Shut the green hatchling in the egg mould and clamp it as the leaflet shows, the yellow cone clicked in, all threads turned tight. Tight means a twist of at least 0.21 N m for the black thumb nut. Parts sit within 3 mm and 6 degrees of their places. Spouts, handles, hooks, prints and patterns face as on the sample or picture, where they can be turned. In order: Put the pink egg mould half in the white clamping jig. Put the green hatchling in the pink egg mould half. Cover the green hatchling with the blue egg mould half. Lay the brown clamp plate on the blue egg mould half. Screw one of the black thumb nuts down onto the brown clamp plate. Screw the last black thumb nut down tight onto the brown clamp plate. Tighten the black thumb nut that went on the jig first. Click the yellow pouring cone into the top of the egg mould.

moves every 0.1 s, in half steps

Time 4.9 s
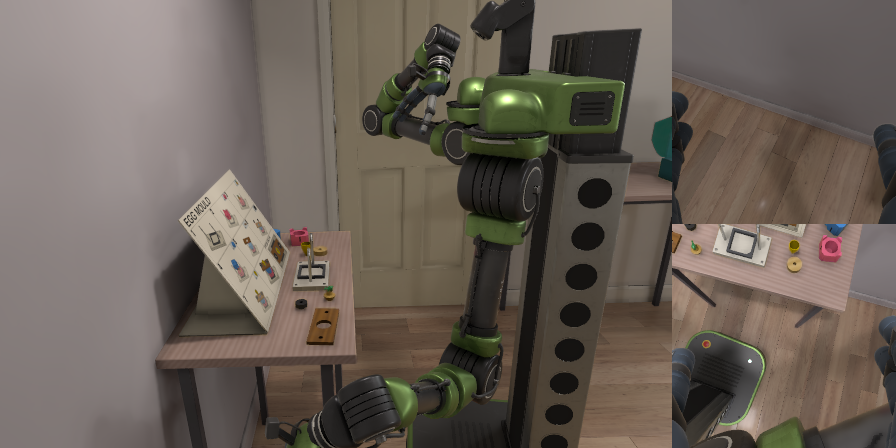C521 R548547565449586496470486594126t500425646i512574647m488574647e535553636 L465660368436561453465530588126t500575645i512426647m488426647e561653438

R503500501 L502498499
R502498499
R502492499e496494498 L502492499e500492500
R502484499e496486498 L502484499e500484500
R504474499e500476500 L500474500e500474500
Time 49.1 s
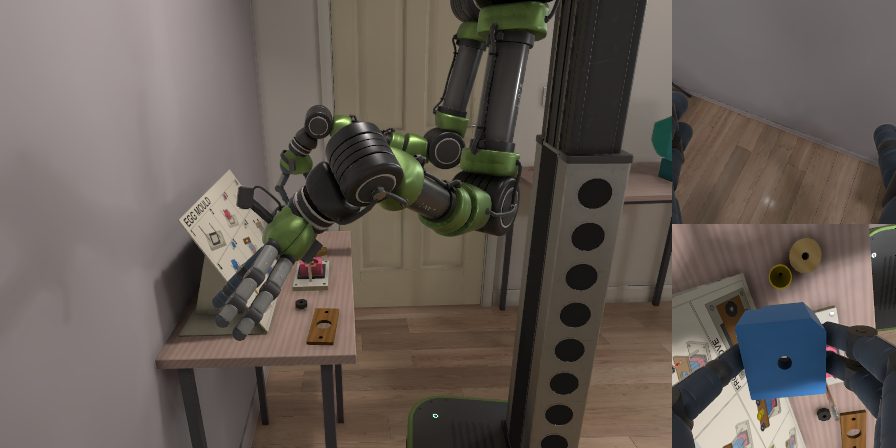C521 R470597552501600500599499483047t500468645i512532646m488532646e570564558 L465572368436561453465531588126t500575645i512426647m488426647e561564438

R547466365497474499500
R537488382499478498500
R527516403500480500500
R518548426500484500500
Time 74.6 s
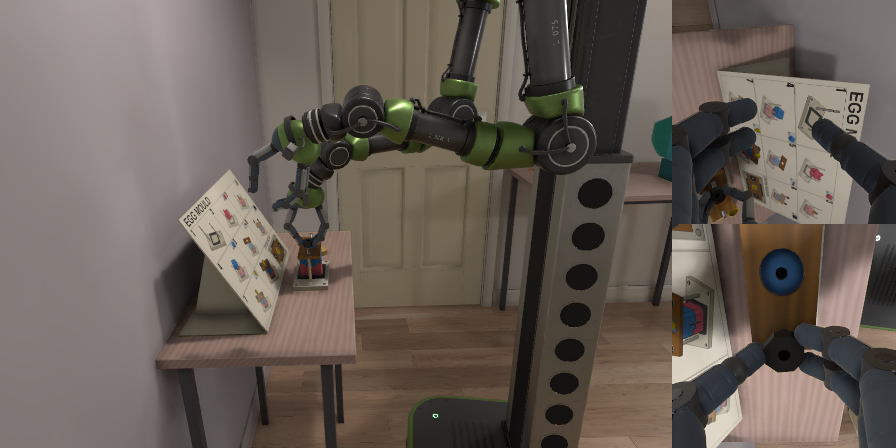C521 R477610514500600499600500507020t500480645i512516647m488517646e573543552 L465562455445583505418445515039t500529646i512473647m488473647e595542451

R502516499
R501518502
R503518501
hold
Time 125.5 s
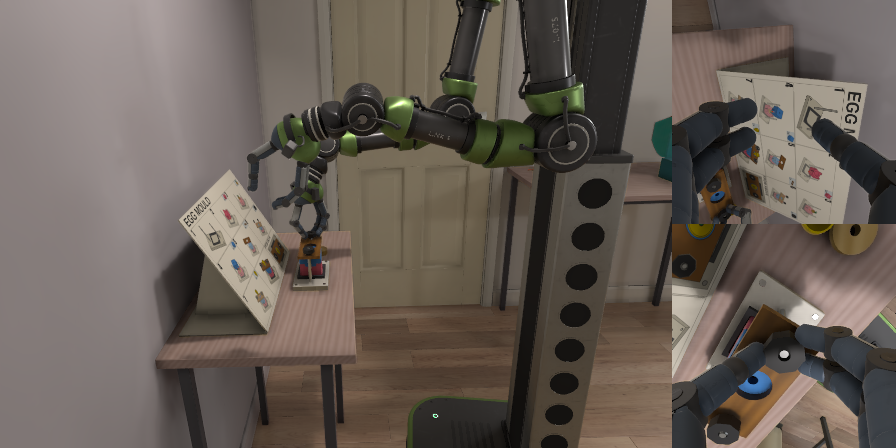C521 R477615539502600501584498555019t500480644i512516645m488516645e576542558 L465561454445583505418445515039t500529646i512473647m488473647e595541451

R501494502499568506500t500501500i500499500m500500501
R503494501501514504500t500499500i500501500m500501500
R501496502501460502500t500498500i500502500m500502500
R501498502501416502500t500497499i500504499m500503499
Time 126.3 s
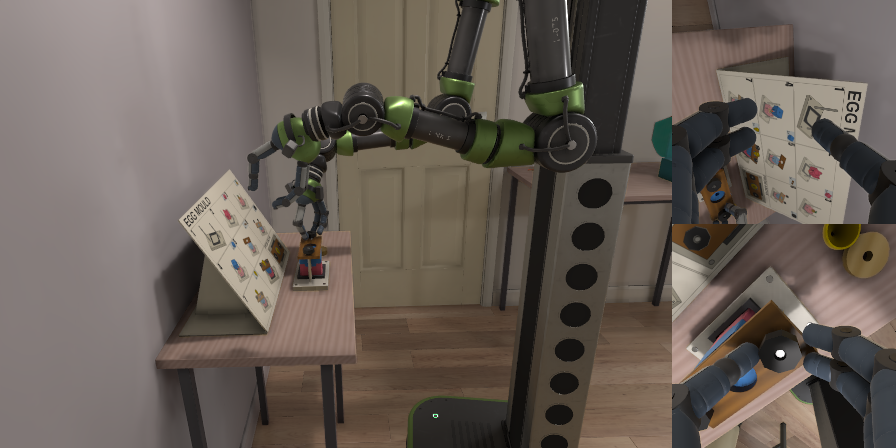C521 R478615540501600501550499586031t500474645i512522646m488521646e571542559 L465561455445583505418445515039t500529646i512473647m488473647e595541451

R499496498498348501500i500502500m500502500
R499496498498348501500i500503500m500503500
R499496498497348499500t500500501i500503501m500503501
R502498499499348498500t500502501i500498501m500498501
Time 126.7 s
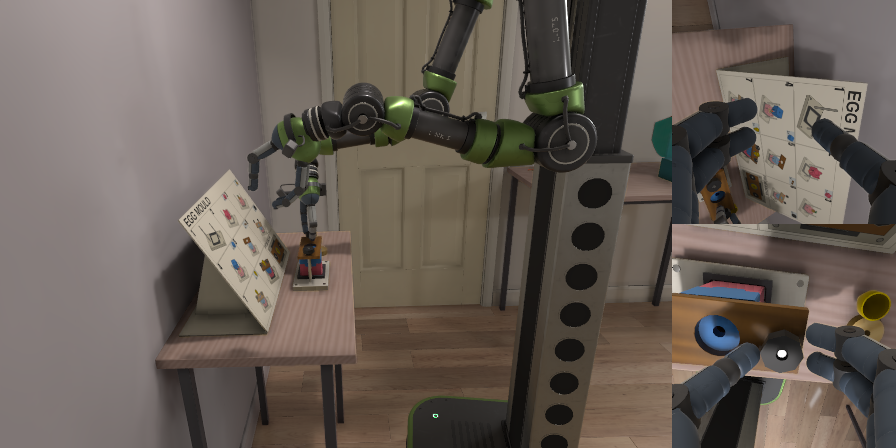C521 R477615540499600501469499595033t500474645i512524646m488524646e556537559 L465561455445583504418445515039t500529646i512473647m488473647e595541451

R502498499501348497500t500504501
R503498498501354497500t500505500i500495500m500495500
R503496498501392497500t500501500i500495500m500495500
R502496499499444498500t500504498i500498499m500498499
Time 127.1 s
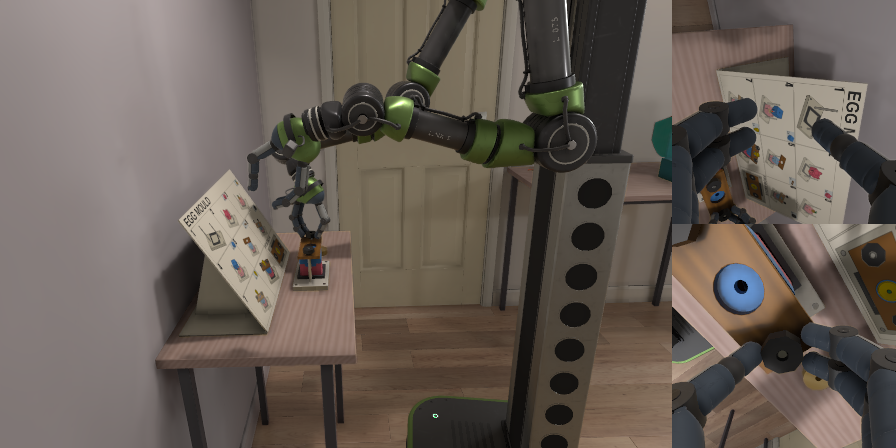C521 R477615539499600500411499545026t500477646i512520647m488519647e544532555 L465561455445583504418445515039t500529646i512473647m488473647e596541451

R503498501499518498500t500512495i500493497m500493497
R501500502500580500500t500522491i500486494m500486494
R501498502500622500500m500485494
R501496502500642500500t500522490i500486495m500484494
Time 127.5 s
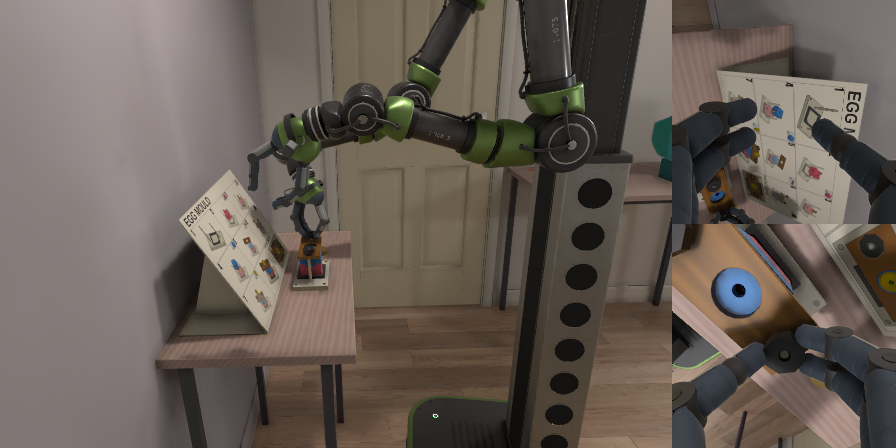C521 R477615539500600501424499565019t500480644i512516645m488517645e547533556 L465561455445583505418445515039t500529646i512473647m488473647e596541451

R501496502498650501500t500524489i500484494m500482493
R501496502498652501500t500527487i500482493m500480492
R501496502498654501500
R501496502498654501500m500481492
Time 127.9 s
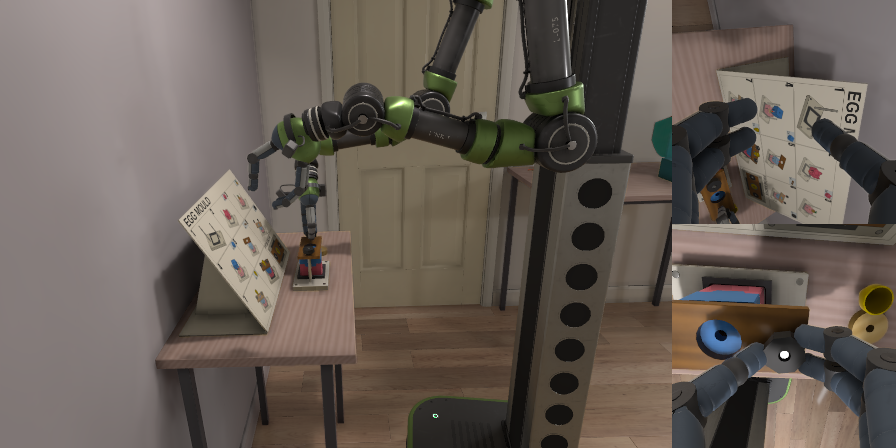C521 R477615539500600502496498600018t500481644i512516645m488516645e561539559 L465561455445583505418445515039t500529646i512473647m488473647e595541451

R502496503497654502500
R504496502498652504500
R504496502498644504500
R504496502499634503500
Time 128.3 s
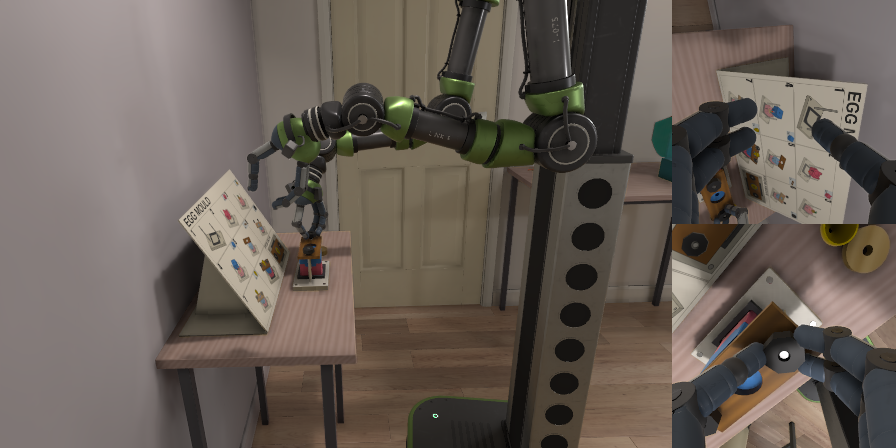C521 R477615539502600501571498570018t500480644i512515645m488516645e574542558 L465561454445583505418445515039t500529646i512473647m488473647e595541451

R503496501498610504500t500516494i500490496m500489496
R503494501499572506500t500502500i500499500m500499500
R503494501499522506500t500499500i500501500m500501500
R503496501499466503500t500498500i500502500m500502500
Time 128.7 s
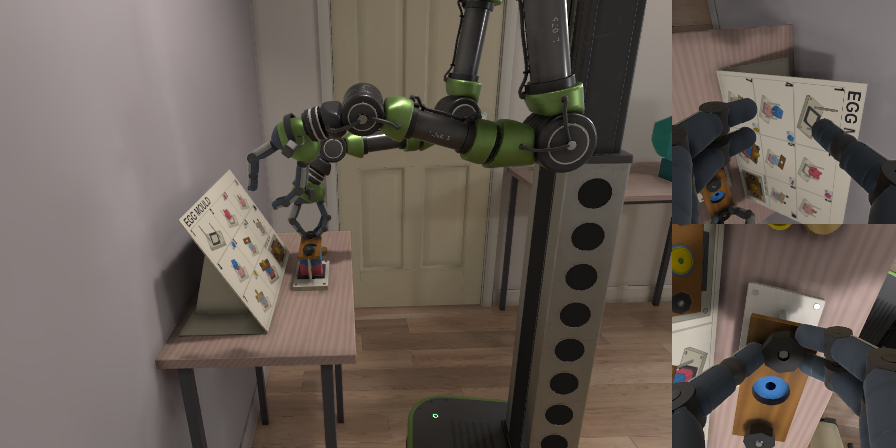C521 R477615540500600500595500531022t500478645i512517645m488517646e578543558 L465561455445583505418445515039t500529646i512473647m488473647e595541451

R501496502500422500500t500497500i500504500m500503500
R500498500500388500500t500498499m500503500
R499498498500368500500
R499498498498356501500
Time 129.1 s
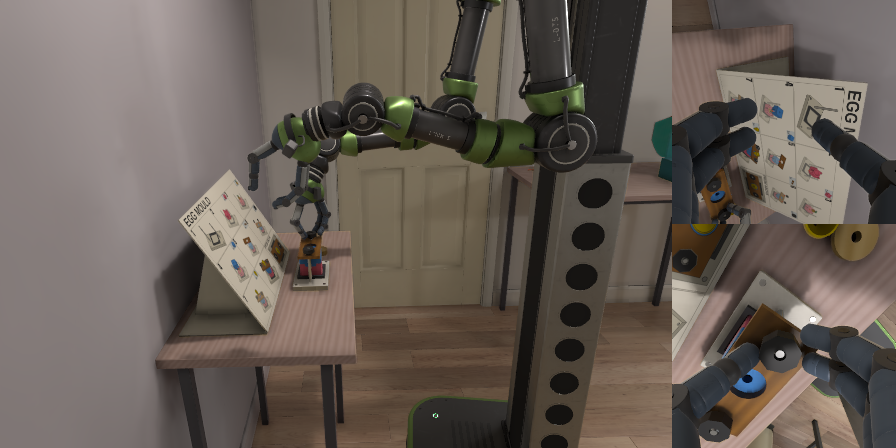C521 R478615540501600501568498573029t500474644i512520645m488520646e574542558 L465561455445583505418445515039t500529646i512473647m488473647e595541451

R497496499497350502500
R499496498497348502500i500501500m500502500
R499496498498348501500t500500501i500503501m500504501
R502498499499348498500i500504501
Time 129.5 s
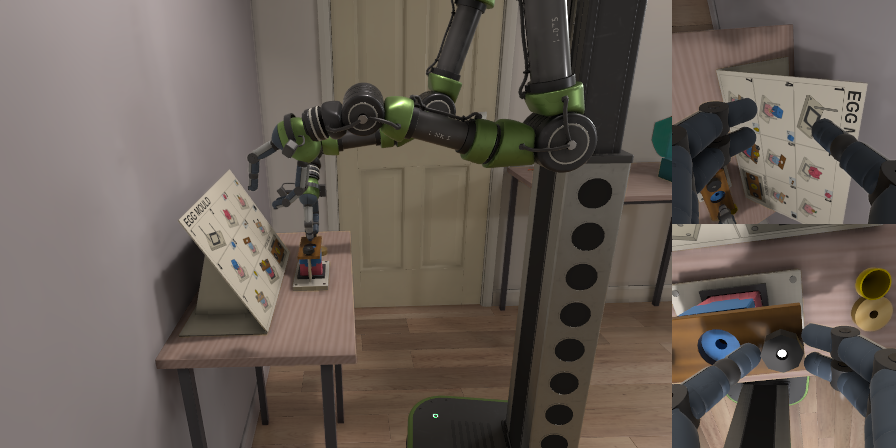C521 R477615540499600501492499600030t500475644i512521646m488522646e561539559 L465561455445583504418445515039t500529646i512473647m488473647e595541451

R502496499499348498500
R502496499499348498500t500499501m500502500
R502496499499352498500i500502500
R503496498501386497500
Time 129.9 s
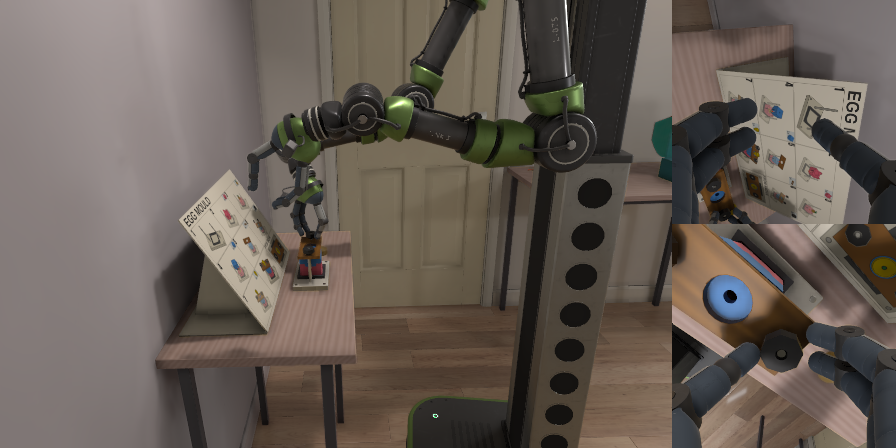C521 R477615540499600500420499561034t500474645i512524646m488525646e546533556 L465561455445583504418445515039t500529646i512473647m488473647e596541451

R503496498501432497500
hold
hold
hold
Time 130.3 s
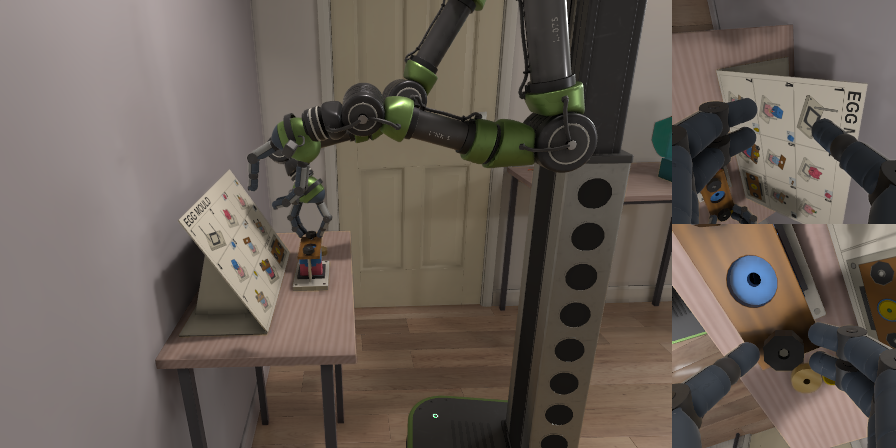C521 R477614539500600500406500535035t500474646i512526646m488525646e543531554 L465561455445583505418445515039t500529646i512473647m488473647e596541451

hold
R501502502t500505500i500496500m500495500
R503502501500502500500
R503502501t500505500i500496500
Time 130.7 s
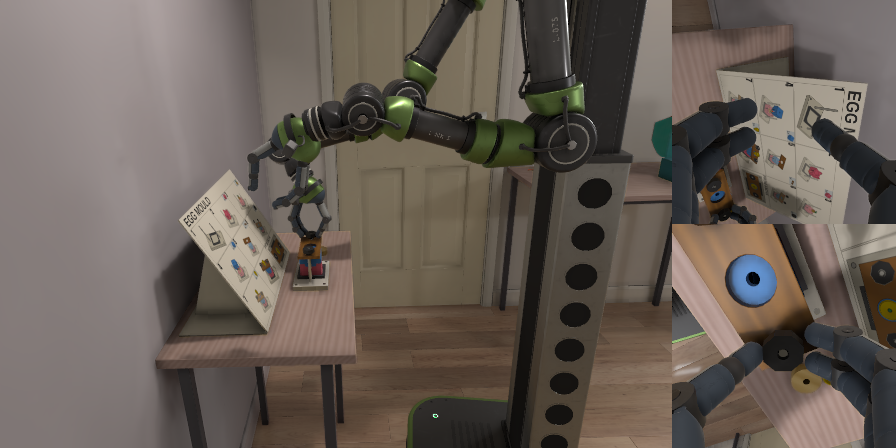C521 R477615539500600500406500535028t500477646i512522646m488522646e542531554 L465561455445583505418445515039t500529646i512473647m488473647e596541451

R503500501500512500500t500501500i500496500m500495500
R501500502500548500500i500496500
R501500502500592500500t500502499i500501500m500501500
R501500502498626501500t500513495i500493497m500493497
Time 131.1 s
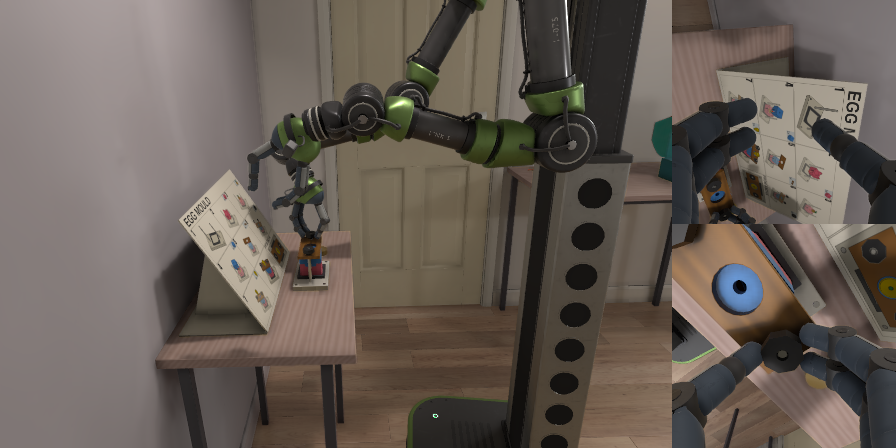C521 R477615540500600501420500561025t500478645i512520646m488519646e544532556 L465561455445583505418445515039t500529646i512473647m488473647e596541451

R503498501498642501500t500525490i500485494m500484494
R503496501498648501500t500531484i500479491m500479491
R500496500498650501500
R499496503498652501500t500529485i500479492
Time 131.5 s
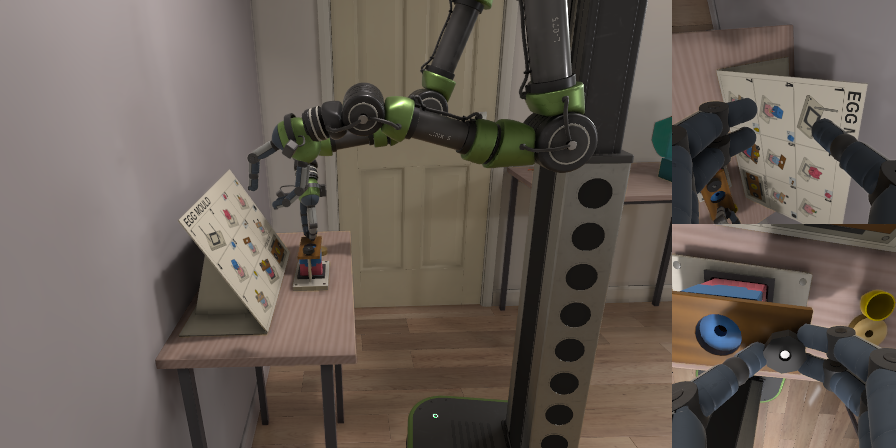C521 R477615539501600501489499599019t500481644i512518645m488516645e557538559 L465561454445583505418445515039t500529646i512473647m488473647e595541451

R499496503498652501500t500528486
R501494502499650503500
R502494503499648503500
R502496503499640503500
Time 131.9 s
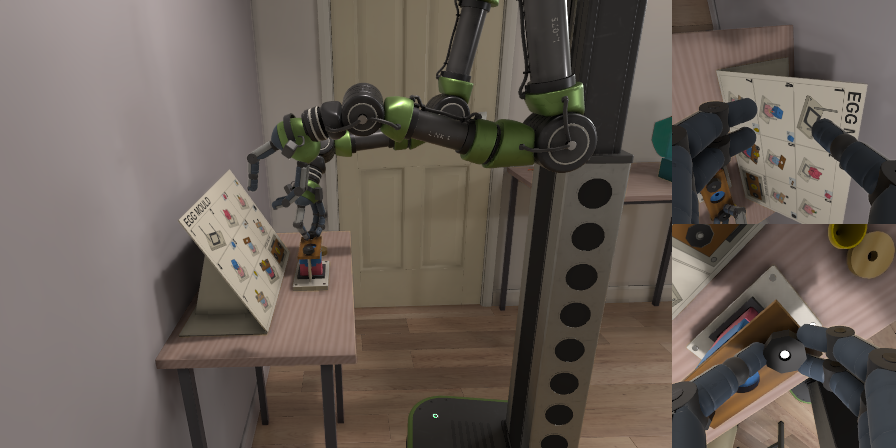C521 R477615539502600501566498575019t500481644i512517645m488515645e571542558 L465561454445583505418445515039t500529646i512473647m488473647e595541451

R502496503501632504500
R502494503501606504500t500514495i500490497m500491497
R501492502501568504500t500501500i500500501m500499500
R502492503501514504500t500499500i500501500m500501500
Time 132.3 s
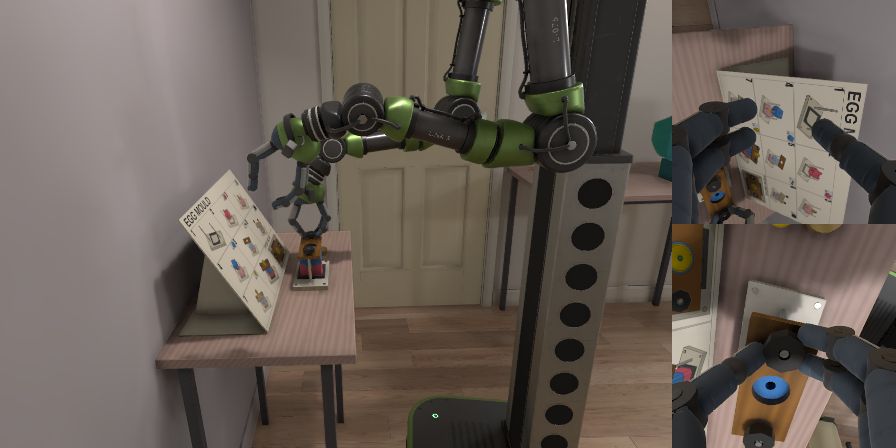C521 R477615539501600500595499530022t500479645i512519646m488517646e578543558 L465561455445583505418445515039t500529646i512473647m488473647e595541451

R502494503501458502500t500498499i500502499m500503499
R502496503501416502500t500498499i500503499m500503499
R501498502500384500500t500498499i500504500m500503500
R500498500500366500500m500503500
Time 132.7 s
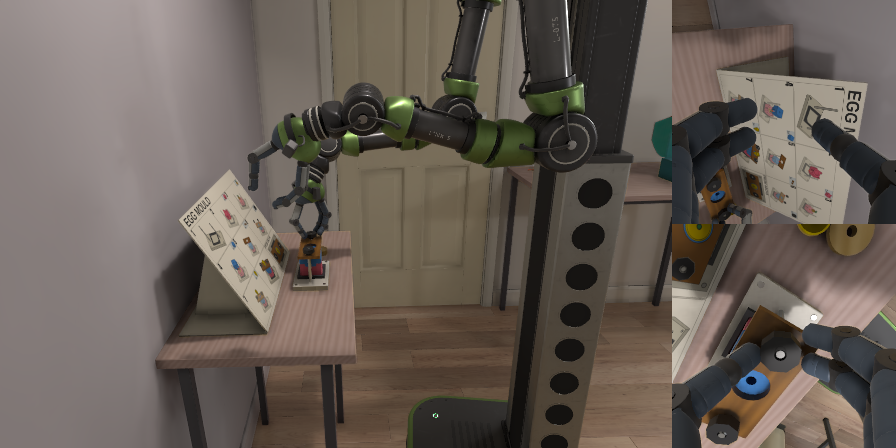C521 R478615540501600501574499568029t500475644i512522646m488520645e576542558 L465561455445583505418445515039t500529646i512473647m488473647e595541451

R499498498498354501500
R499498498498350501500m500501500
R499496498497348502500
R499496498498348501500t500500501i500501501m500502501
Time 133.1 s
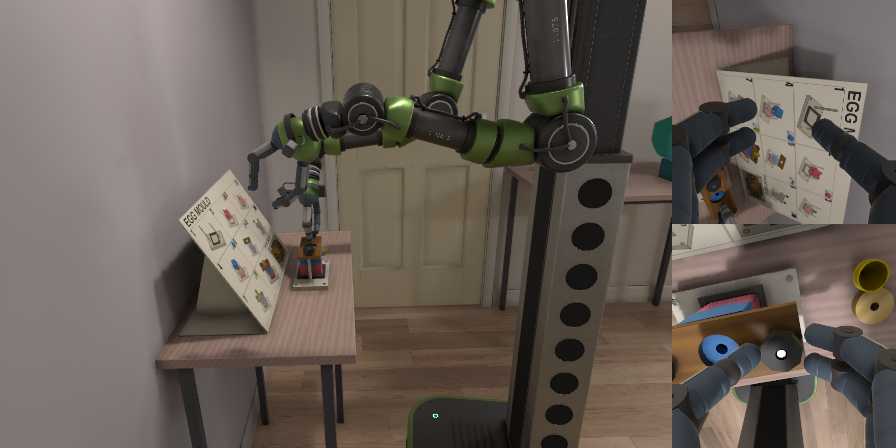C521 R477615540500600501500499600030t500475644i512523646m488521645e564540559 L465561455445583504418445515039t500529646i512473647m488473647e595541451

R501496497497348499500i500502500m500503501
R502498499499348498500t500501501i500498500m500500501
R502498499499348498500t500503501i500496501m500497501
R502498499501354497500t500504501i500496501
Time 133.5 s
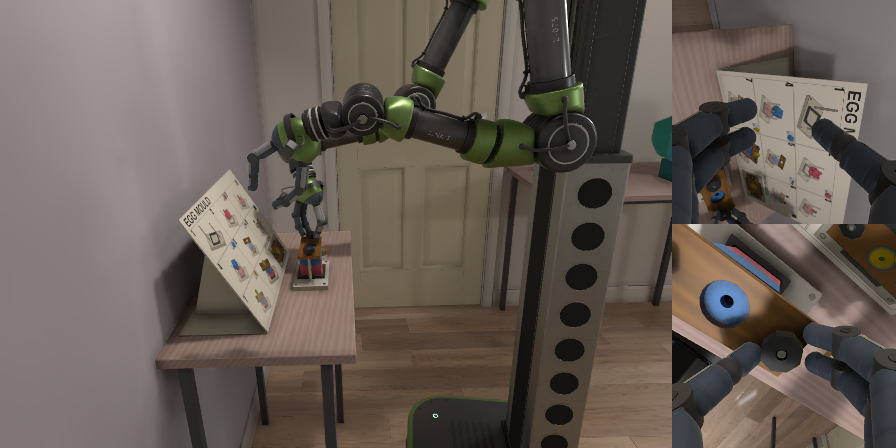C521 R477615540499600500426499567029t500475646i512521647m488521646e549534557 L465561455445583504418445515039t500529646i512473647m488473647e595541451

R503498498501392497500t500499500i500496500m500496500
R503498498501444497500t500504498i500498499m500498499
R503500501499518498500t500513495i500492497m500492497
R501500502500580500500t500524490i500483493m500483493
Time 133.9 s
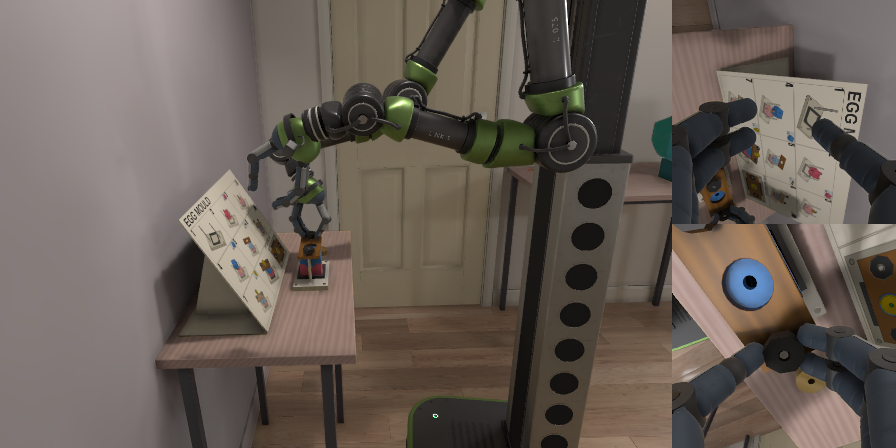C521 R477615539500600500411500545021t500479644i512517646m488517645e543531555 L465561455445583505418445515039t500529646i512473647m488473647e596541451

R501500502500622500500t500530485i500477490m500477490
R501498502500642500500t500529486i500479491m500479491
R501498502498650501500
R501498502498652501500m500480492
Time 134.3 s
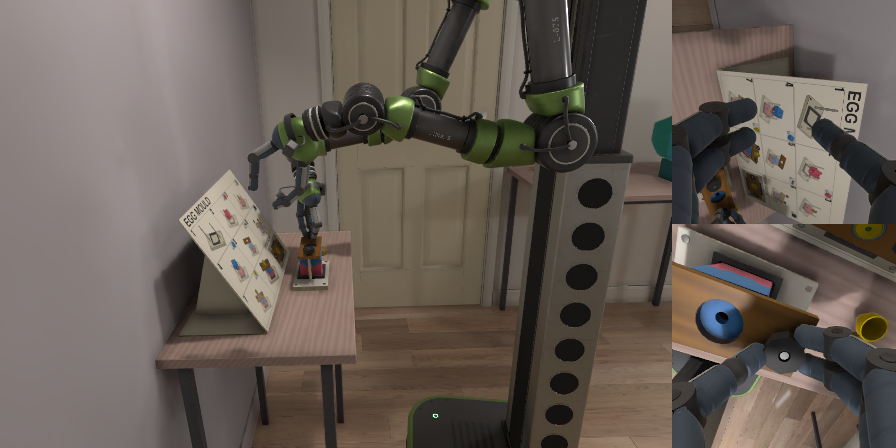C521 R477615539500600501465499594018t500480644i512516645m488516645e553536558 L465561455445583505418445515039t500529646i512473647m488473647e596541451

R502496503498654501500
R502496503498654501500
R504496502497654502500
R504498502498652504500
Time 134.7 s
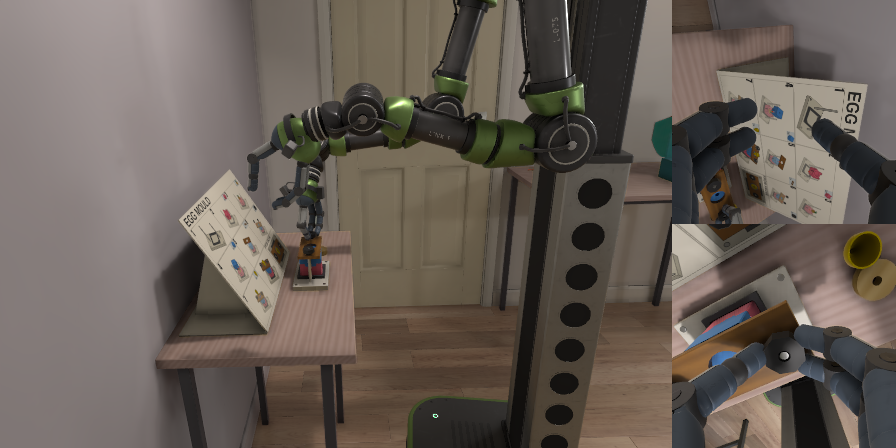C521 R477615539501600501547498589018t500480644i512516645m488516645e568541559 L465561454445583505418445515039t500529646i512473647m488473647e595541451

R503496501498642504500
R504498502499632503500
R503496501498610504500t500518493i500488495m500488495
R503494501499574506500t500503499i500498499m500498499
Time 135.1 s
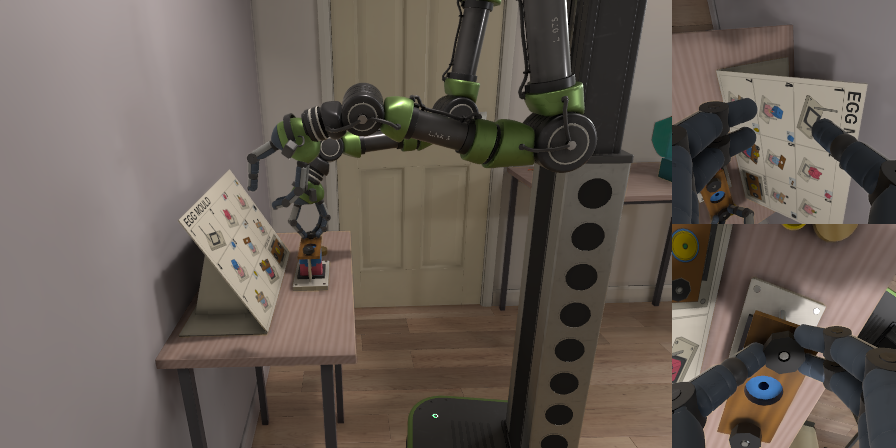C521 R477615539501600500592499538019t500480644i512516645m488516645e577543558 L465561455445583505418445515039t500529646i512473647m488473647e595541451

R503492501501526504500t500499500i500501500m500501500
R503494501499470503500t500498500i500502500m500502500
R503494501500426500500t500498500i500503500m500503500
R500496500500392500500t500498500i500503500m500503500
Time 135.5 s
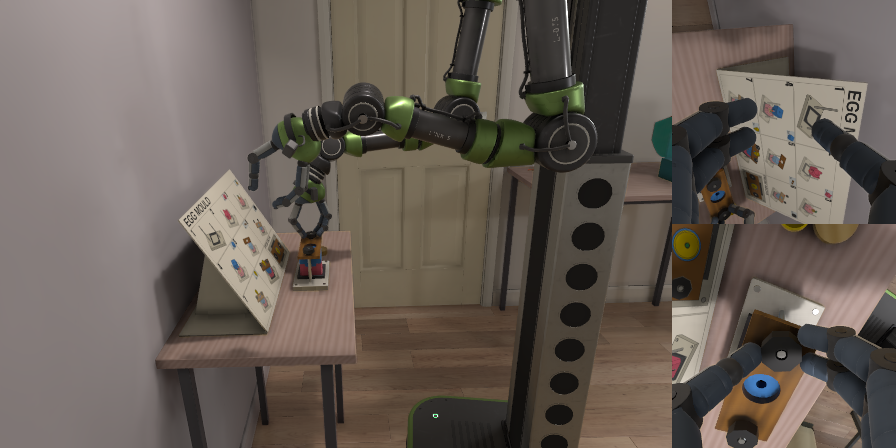C521 R478614540501600501586499551026t500476644i512519645m488519646e577543558 L465561455445583505418445515039t500529646i512473647m488473647e595541451

R500498500498370501500t500499499
R499498498498356501500
R499498498497350502500
R497496499497348502500
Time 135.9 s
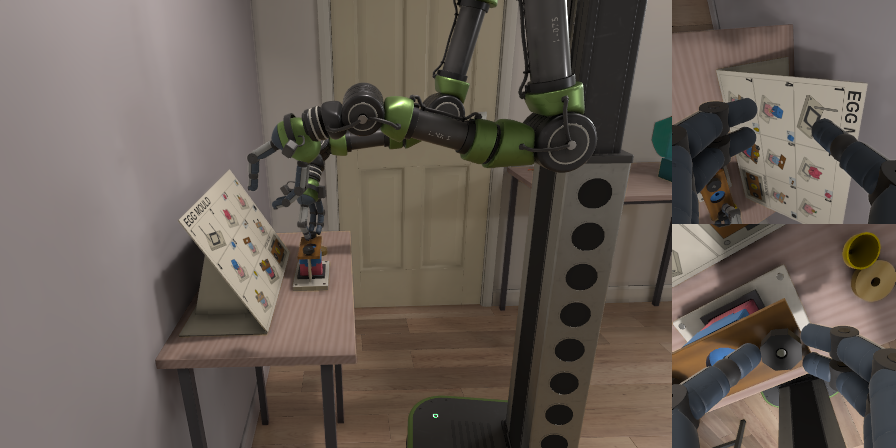C521 R478615540500600501525499597028t500475644i512520645m488520646e568541559 L465561455445583504418445515039t500529646i512473647m488473647e595541451

R497496499498348501500t500500501i500503501m500504501
R499496498499348498500i500504500
R502496499499348498500t500500501i500504500
R502496499499348498500i500502500m500502500
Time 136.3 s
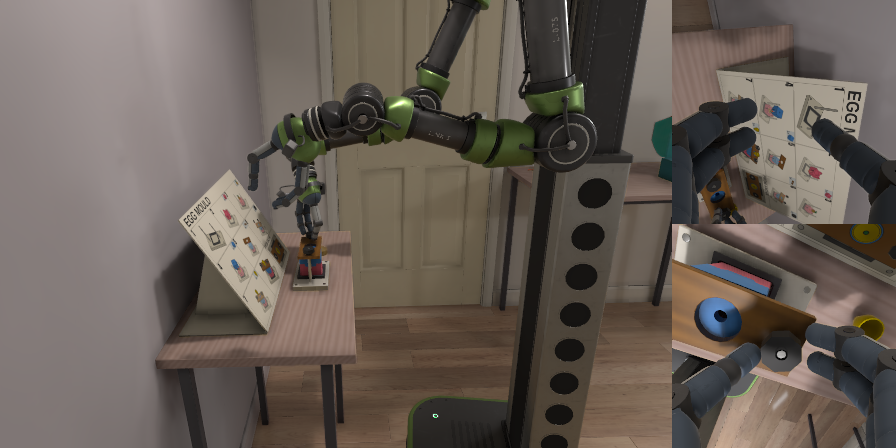C521 R477615540499600501445499583032t500475645i512524646m488524646e553536558 L465561455445583504418445515039t500529646i512473647m488473647e595541451

R503496498499350498500t500499501i500502501
R503496498501382497500m500501500
R503496498501428497500m500501500
R504498499
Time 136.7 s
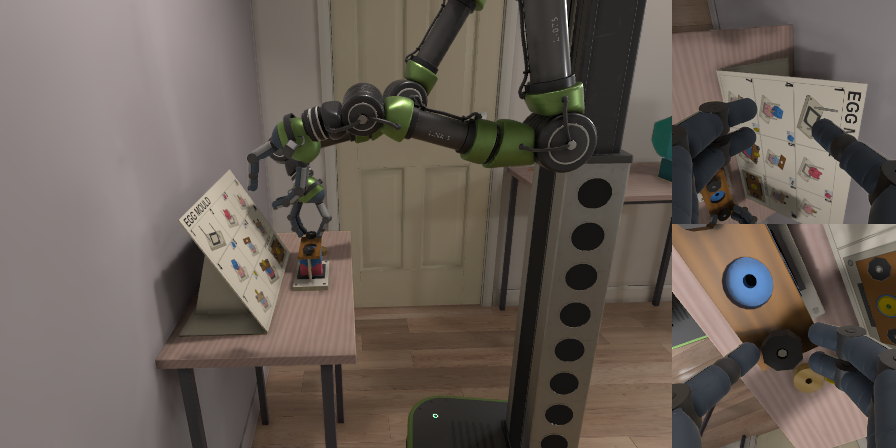C521 R477614539500600500407500537035t500474646i512526647m488525646e543531555 L465561455445583505418445515039t500529646i512473647m488473647e596541451

hold
Rt500499500
hold
Rt500505500i500495500m500495500
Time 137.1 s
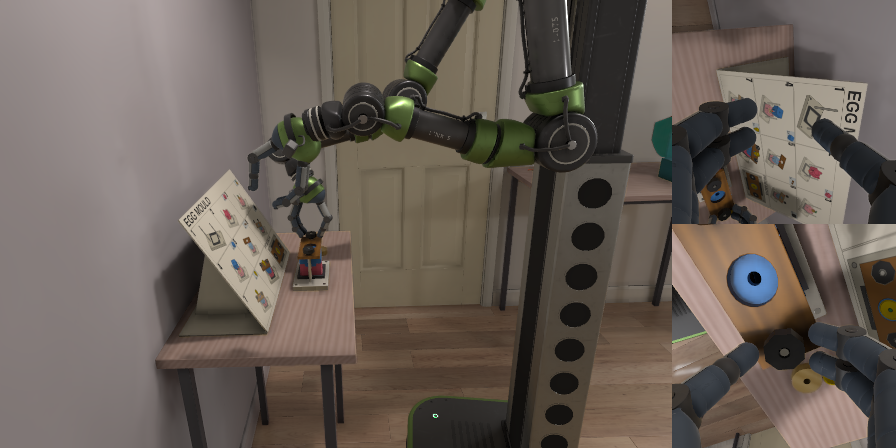C521 R477614539500600500406500535035t500473646i512525647m488525646e542531554 L465561455445583504418445515039t500529646i512473647m488473647e596541451

R500500500t500505500
R500502500500502500500t500505500i500495500
Rt500505500i500495500m500495500
R501500502500518500500t500505498i500497499m500497499
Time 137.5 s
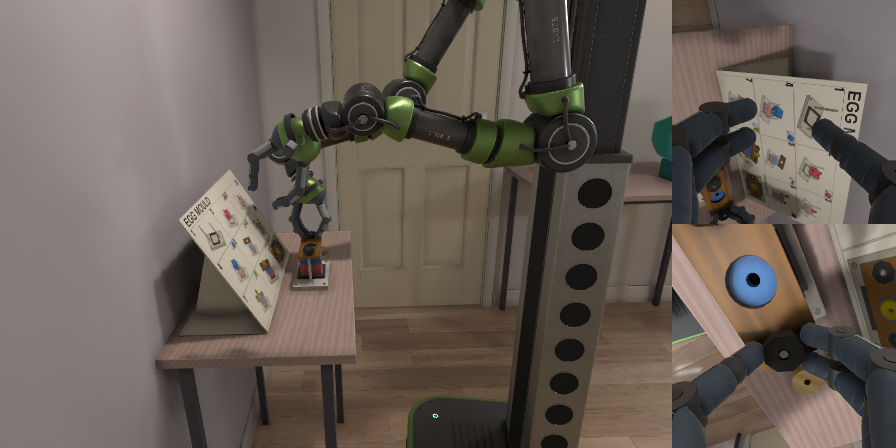C521 R477615539500600500407500536024t500479646i512519647m488519646e542531554 L465561455445583505418445515039t500529646i512473647m488473647e596541451

R501500502500558500500t500514495i500490497m500491497
R501500502501600502500t500522490i500485494m500485494
R501498502499630503500t500524489i500484493m500484494
R501498502498644501500i500484493
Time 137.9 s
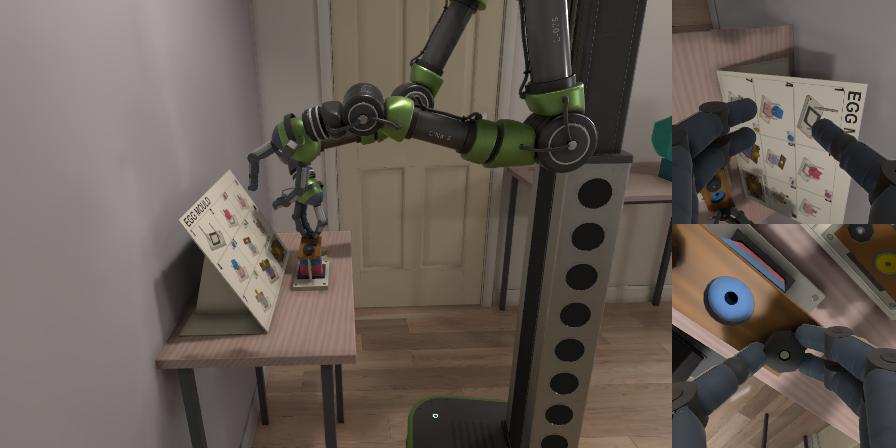C521 R477615539500600501436499577019t500481644i512517645m488516645e548534557 L465561455445583505418445515039t500529646i512473647m488473647e595541451

R501498502498650501500t500524488m500485494
R501496502498652501500i500484493
R501496502498652501500t500525488i500483493m500484493
R502496503497652502500t500525488m500483493
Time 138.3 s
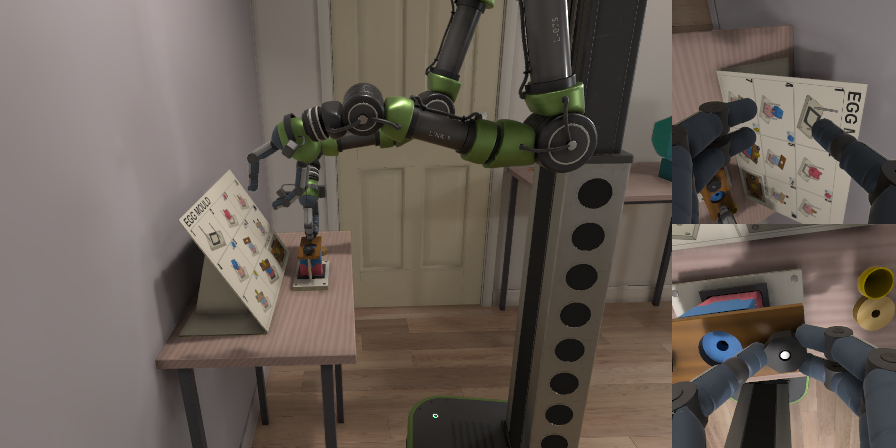C521 R477615539501600502513498599019t500481644i512517645m488516645e562539559 L465561454445583505418445515039t500529646i512473647m488473647e595541451

R502496503497652502500t500526487i500482492
R502496503498650504500
R504496502499640503500
R504496502499630503500t500523489i500484493m500484494
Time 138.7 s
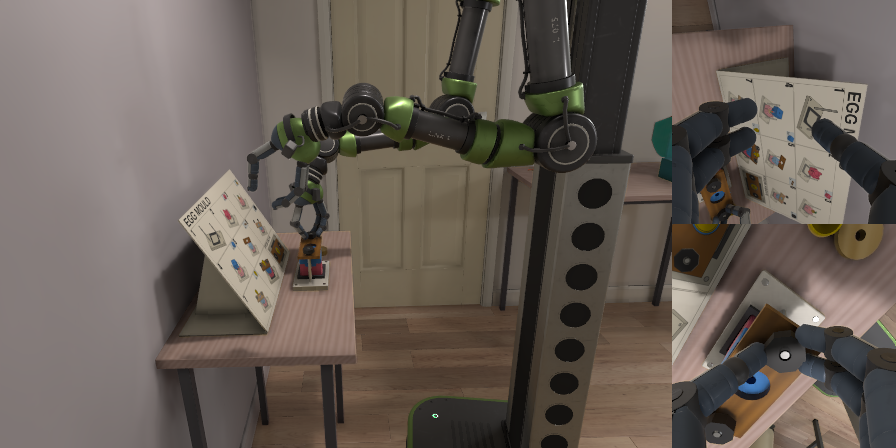C521 R477615539502600501581498559019t500481644i512516645m488516645e574542558 L465561454445583505418445515039t500529646i512473647m488473647e595541451

R504494502498598504500t500511496i500492498m500493498
R503492501499560506500t500499500i500501500m500501500
R504492502499502503500t500499500i500502500m500502500
R504494502501450502500t500498500i500503500m500503500
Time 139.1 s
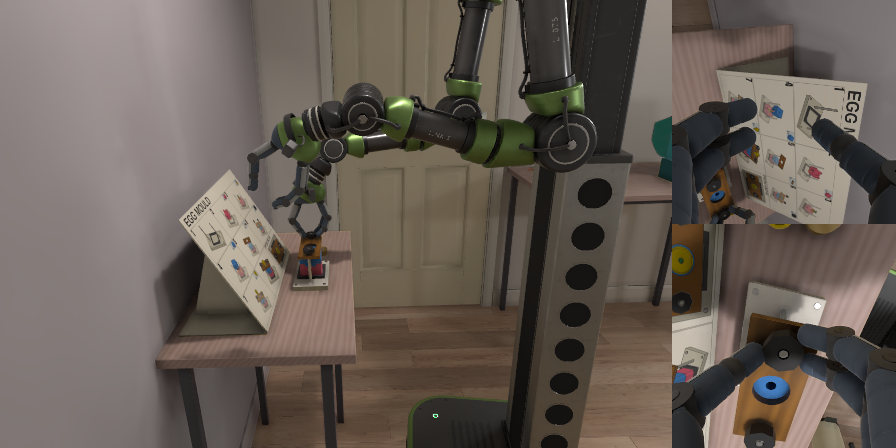C521 R477615540500600500594500534024t500478645i512518646m488518646e578543558 L465561455445583505418445515039t500529646i512473647m488473647e595541451

R501496502500410500500t500498500i500504500m500504500
R500498500500382500500i500503500
R499498498498364501500t500499499
R499498498498354501500t500500499
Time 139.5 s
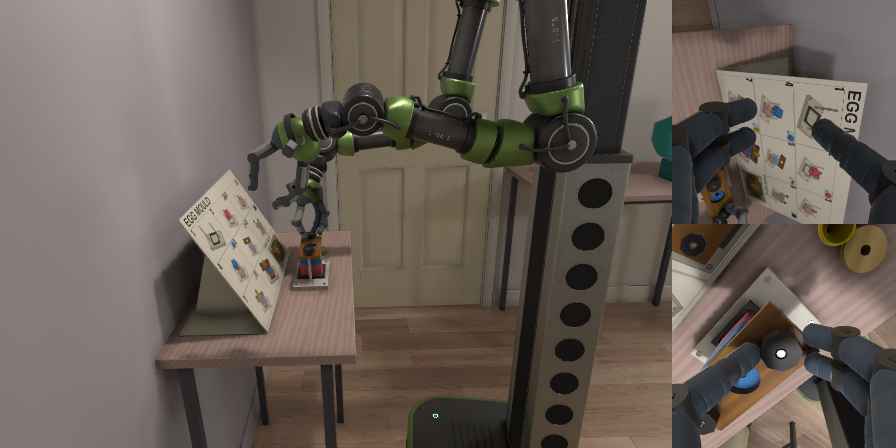C521 R478615540501600501556498583030t500475644i512521646m488522646e573542558 L465561455445583505418445515039t500529646i512473647m488473647e595541451

R499498498497350502500
R500496500498348501500
R500496500498348501500t500500501i500503500m500502500
R500496500498348501500t500499501m500503500
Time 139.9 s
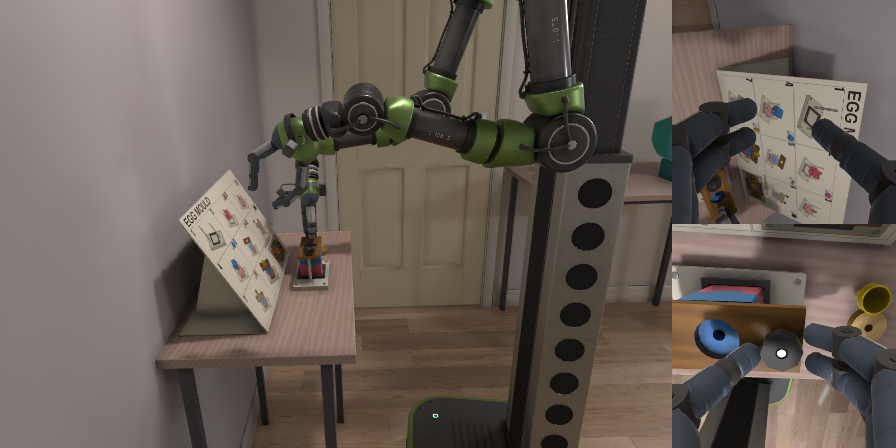C521 R477615540499600501476499597031t500475645i512523646m488523646e559539559 L465561455445583504418445515039t500529646i512473647m488473647e595541451

R502498499499348498500t500497501i500497501m500497501
R502498499499348498500i500497501m500497501
R503498498501360497500i500496501m500496501
R503498498501402497500i500499500m500499500
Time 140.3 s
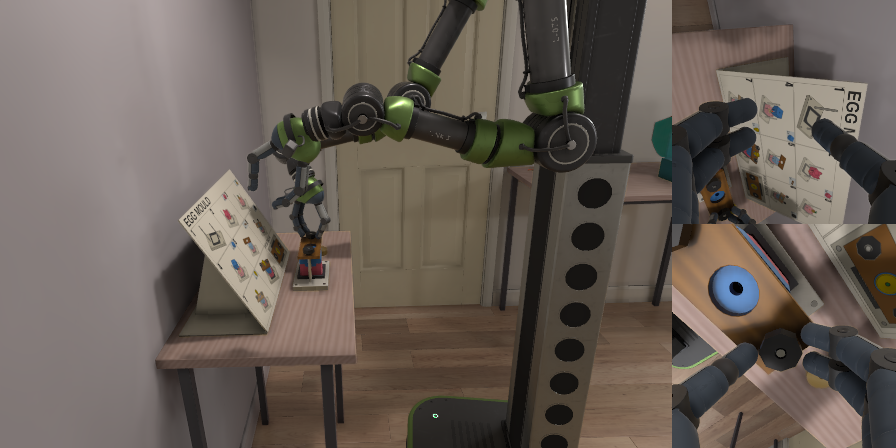C521 R477615540499600500413499549031t500472645i512520647m488520647e546533556 L465561455445583504418445515039t500529646i512473647m488473647e596541451

R503500498501458497500t500509498i500494498m500494498
R502500499499532498500t500504500i500497500m500497500
R503500501500590500500t500504500
R503500501500628500500t500502500i500498500m500498500
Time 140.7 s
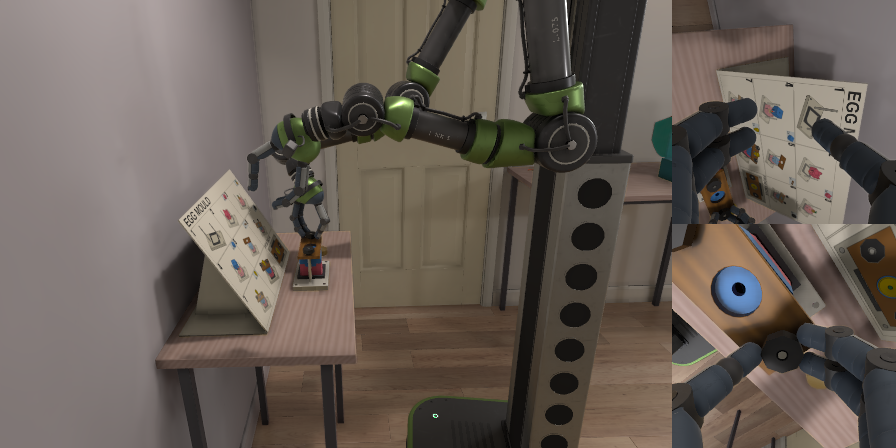C521 R477615539500600501422499562025t500476645i512518647m488518647e545532556 L465561455445583505418445515039t500529646i512473647m488473647e596541451

R504498502500644500500t500515495i500489496m500489496
R503498501498648501500t500526488i500481491m500481491
R503498501498650501500t500528486i500480490m500478489
R503496501498650501500t500528487i500480491m500477490
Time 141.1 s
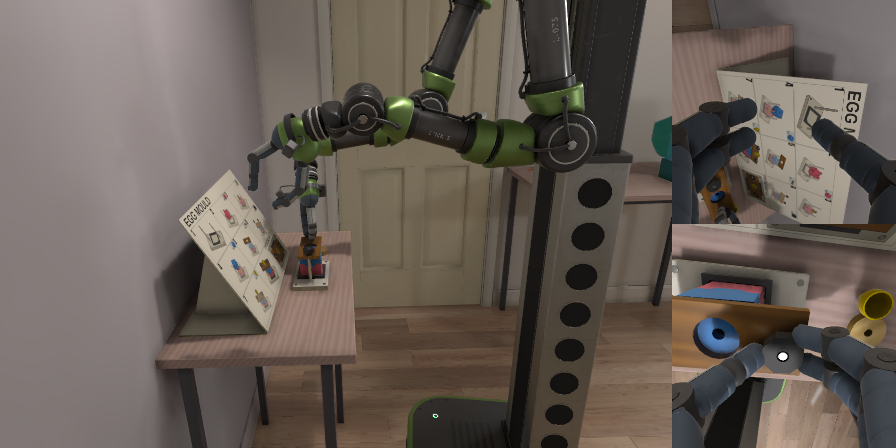C521 R477615540500600501491499600019t500479644i512514645m488516646e558538559 L465561455445583505418445515039t500529646i512473647m488473647e596541451

R503496501498650501500
R503496501497650502500
R503496501498648504500
R503496501499640503500
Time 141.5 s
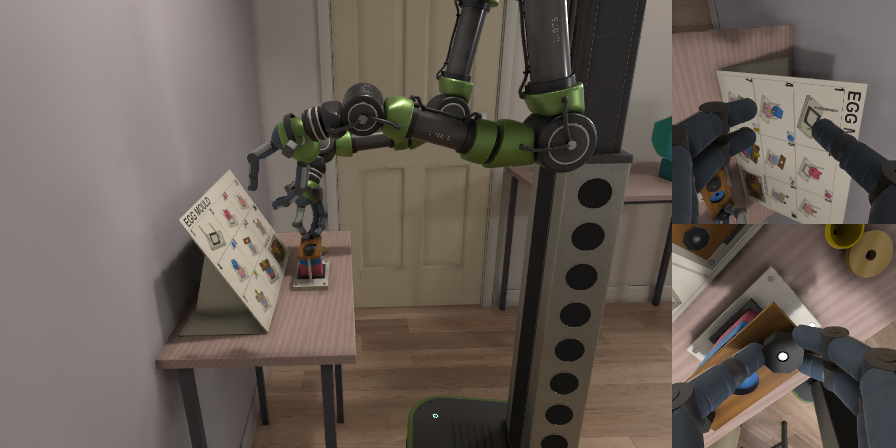C521 R477615540502600500567499574019t500479644i512514645m488516646e572542558 L465561455445583505418445515039t500529646i512473647m488473647e595541451

R503496501501630504500t500526488i500481492m500478490
R502494499501602504500t500513495i500491496m500489496
R500492500501564504500t500499500i500501500m500500501
R500490500501508504500t500499500i500502500m500502500
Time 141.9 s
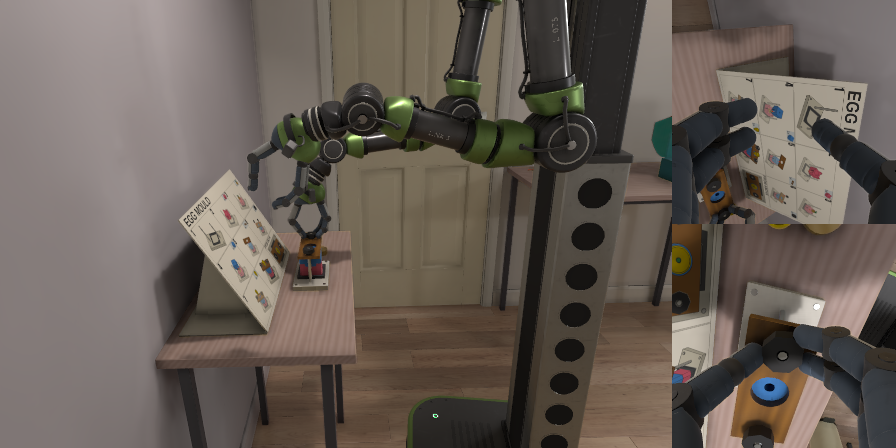C521 R477615540501600500595500530022t500477644i512516645m488518647e578543558 L465561455445583505418445515039t500529646i512473647m488473647e595541451

R500492500501454502500t500498500i500502500m500502500
R501496502501412502500t500497500i500503500m500503499
R500498500500388500500
R500500500498378501500
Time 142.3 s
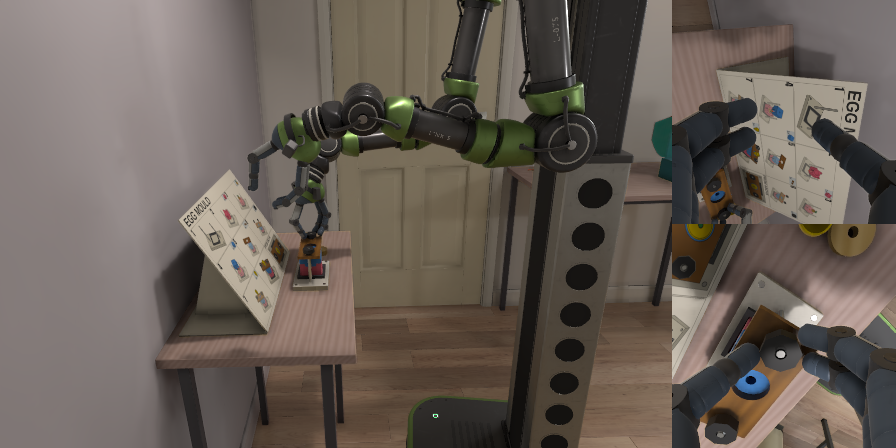C521 R478615540501600501573499568029t500474644i512519646m488521646e576542558 L465561455445583505418445515039t500529646i512473647m488473647e595541451

R499498498498374501500t500499500
R500498500498372501500i500505500m500504500
R499496498498372501500t500500501i500505501
R500496500498372501500i500505501m500504501
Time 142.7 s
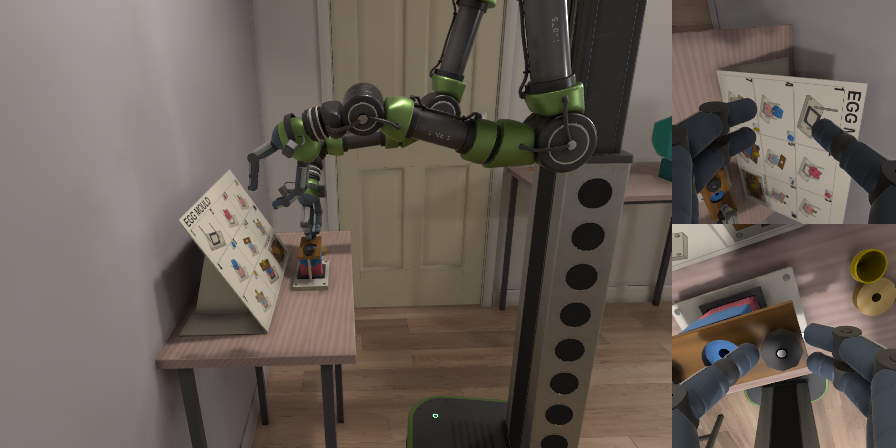C521 R477615540500600501512499599033t500474645i512523646m488524646e566540559 L465561455445583504418445515039t500529646i512473647m488473647e595541451

R499496498498372501500t500500501
R502498499499372498500i500502500
R502498499499372498500
R502498499499390498500
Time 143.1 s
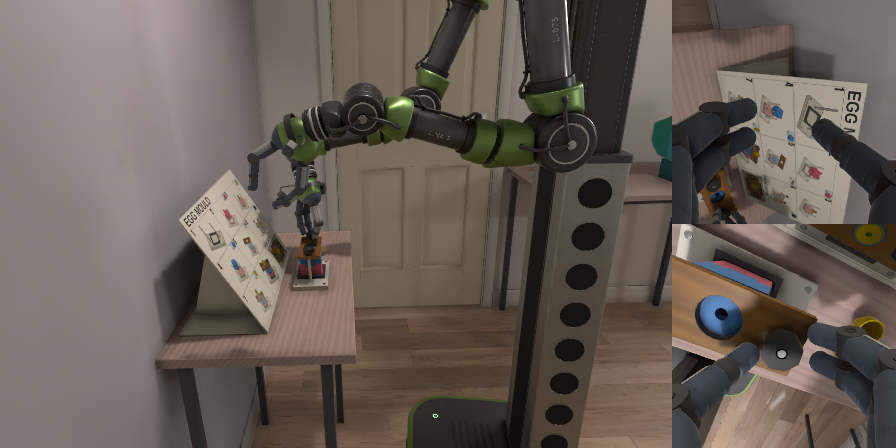C521 R477615540499600500444499583035t500474645i512525646m488526647e553536558 L465561455445583504418445515039t500529646i512473647m488473647e595541451

R503496498499428498500
hold
hold
hold
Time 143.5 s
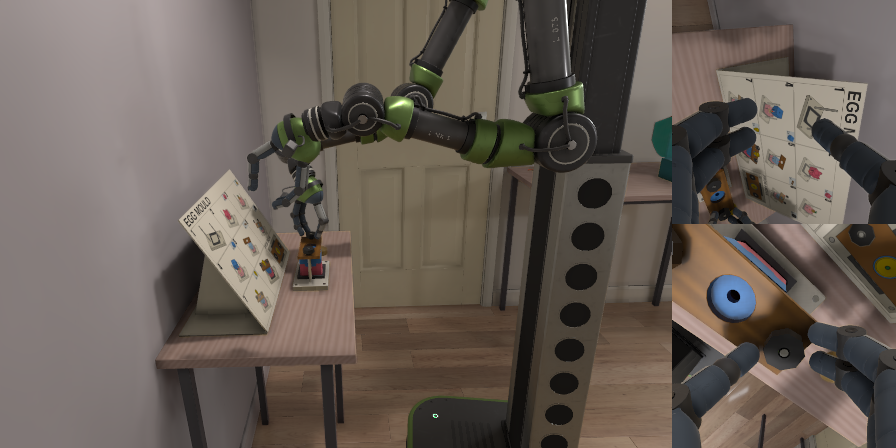C521 R477614539500600500427500568035t500474645i512525646m488526647e547534557 L465561455445583505418445515039t500529646i512473647m488473647e596541451

hold
R501502502t500503500i500497500m500496500
R501504502500502500500t500505500i500496500m500495500
Ri500496500m500494500
